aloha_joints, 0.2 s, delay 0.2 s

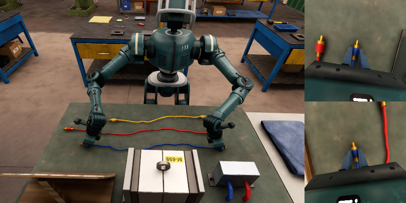R joints 59 47 -60 71 43 -98 107, 538 -457 865, 0 -45 -89, -100 0 0, 18. L joints 76 28 -89 74 -118 100 -43, 543 241 865, 0 43 -90, 100 0 0, 18. Torso joints 394. Base. Camera 1055 -124 1639, -74 1 -67, -1 100 2
[1.332, 0.480, -1.559, 1.287, -2.052, 1.743, -0.754, 0.17, 1.035, 0.816, -1.053, 1.239, 0.752, -1.703, 1.874, 0.17, 0.394, 0.000, 0.000, 0.000]

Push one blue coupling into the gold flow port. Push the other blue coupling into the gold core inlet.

[1.353, 0.486, -1.550, 1.305, -2.039, 1.768, -0.753, 0.00, 1.051, 0.823, -1.045, 1.260, 0.757, -1.728, 1.871, 0.00, 0.394, 0.000, 0.000, 0.000]
